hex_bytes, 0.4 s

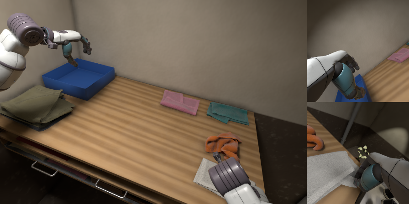R 365 653 293, 3 100 -1, 100 -3 -5, 0, tips 23 48 153, 28 69 154, 8 64 155. L -307 350 805, 17 91 38, -44 42 -80, 66, tips 21 -15 153, 30 -101 155, 6 -101 154. Base. Camera 683, 5 58 81, 100 -9 0

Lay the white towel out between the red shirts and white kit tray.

8577C55D47438266EAFFF800800800800800800800800800800800800800800800728800800800800800800800800800800800800
